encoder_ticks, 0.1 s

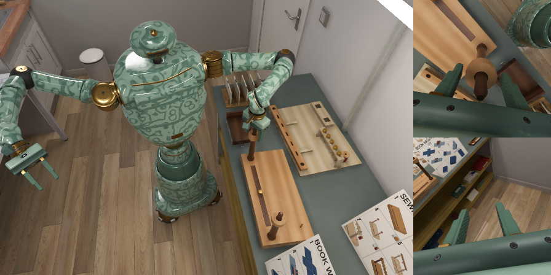R joints 64 126 -58 115 -43 49 -64, 363 -495 393, 77 36 -53, 42 -91 0, 46. L joints 104 69 -92 127 -121 113 -51, 371 291 236, 1 0 -100, -95 -30 -1, 64. Torso joints 376. Base. Camera 995 -154 1173, -58 21 -79, 39 92 -4
2775,3484,1392,3353,1562,2609,1319,46,3236,2827,996,3489,671,3335,1464,64,376,0,0,2048

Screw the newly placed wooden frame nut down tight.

2775,3484,1392,3353,1562,2609,1320,46,3230,2827,1002,3488,667,3337,1514,64,376,0,0,2048
